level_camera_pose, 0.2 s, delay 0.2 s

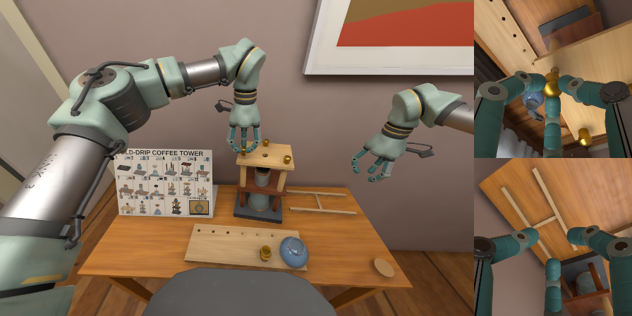R 446 378 393, 1 100 -1, -88 0 -47, 35, tips 0 -26 146, 22 13 147, -22 13 146. L 21 293 423, 0 100 0, 3 0 100, 15, tips 0 14 145, 15 -9 145, -13 -8 145. Base. Camera 645, 0 62 78, 100 0 0
R611595348501600499412500453035t500500500i500500500m500500500 L505573356500600500503500600015t500500500i500500500m500500500 B500500500

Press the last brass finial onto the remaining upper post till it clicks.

R611594348501600499412500453036t500501499 L506574357500600500503500600032t500469478i462523463m537522464
